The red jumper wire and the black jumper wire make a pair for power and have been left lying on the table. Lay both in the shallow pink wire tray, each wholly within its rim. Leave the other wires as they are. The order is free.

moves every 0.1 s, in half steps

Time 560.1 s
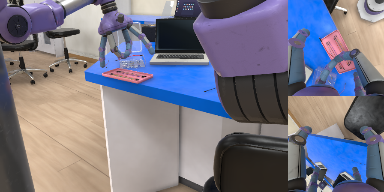C521 R605531412539585536415518550195t500390679i609500679m500609679r391500679 L476563508523597491459501409000t500507663i615500677m500492662r384500677

L482548513517506537500
L490542506515504533500
L497534502512502528500
L500522500507502519500
hold
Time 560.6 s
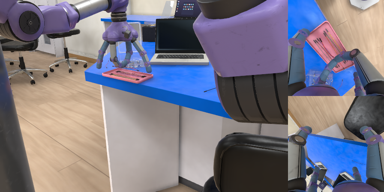C521 R605531412539585536415518550195t500390679i609500679m500609679r391500679 L473571510500600499455499411000t500507663i615500677m500492662r384500677

hold
hold
hold
L501514497503502501500
L501528497
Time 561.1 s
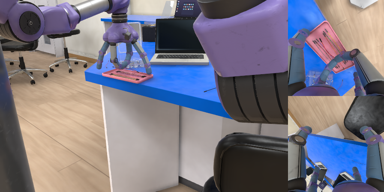C521 R605531412539585536415518550195t500390679i609500679m500609679r391500679 L473572510500600500455500411000t500507663i615500677m500492662r384500677

L501530497500502500500
L500522500
L497522499
L497520499t500487489i498500502m500519483
L500510500t500496497i500500501m500507495
